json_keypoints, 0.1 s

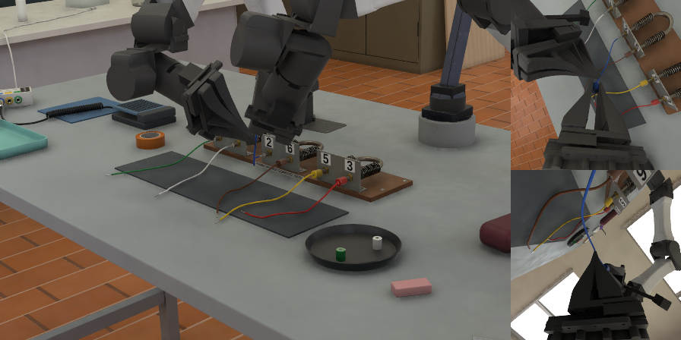R 414 -95 911, -12 94 -33, -87 6 49, 0. L 418 -65 950, -9 -61 -79, -67 62 -40, 11. Camera 1302 758 1293, -68 -65 -33, -68 73 -4
{"right": {"points": [428.5, -207.4, 950.4, 422.5, -95.6, 905.8, 405.1, -94.5, 915.6]}, "left": {"points": [429.1, 7.9, 1044.1, 407.6, -55.8, 943.6, 428.4, -75.0, 956.0]}}

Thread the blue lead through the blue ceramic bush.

{"right": {"points": [428.6, -206.8, 949.8, 422.4, -94.3, 907.3, 404.8, -93.4, 916.8]}, "left": {"points": [428.4, 8.1, 1042.4, 407.6, -54.1, 941.0, 426.2, -71.4, 951.5]}}
